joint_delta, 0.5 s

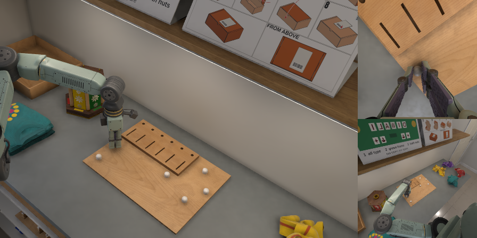R joints -51 104 91 116 78 83 -27, 658 -56 34, 0 0 -100, -60 -80 0, 18. Torso joints 611. Base. Camera -28 -775 1025, 63 41 -66, 61 -79 9

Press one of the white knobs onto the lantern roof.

R460550414437417574580491 B500500500
